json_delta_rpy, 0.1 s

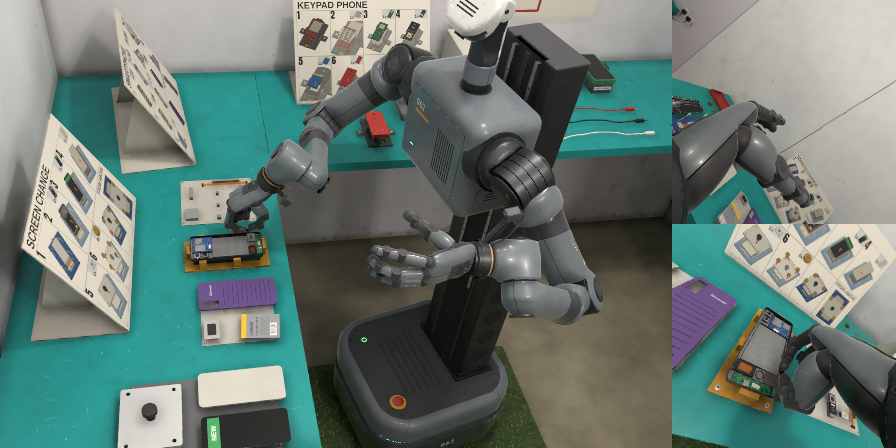R 518 -111 45, -5 2 -100, 93 -36 -5, 0, tips 17 35 108, 25 55 109, 6 44 67, -13 41 60. L 393 319 380, 60 -79 10, -80 -61 -1, 96, tips 17 13 122, 29 -106 123, 6 -107 125, -18 -107 121. Base. Camera 855 1019 1164, -33 -66 -68, -92 39 7

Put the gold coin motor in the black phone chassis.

{"right": {"position": {"x": -1.2, "y": 6.6, "z": -2.7}}}
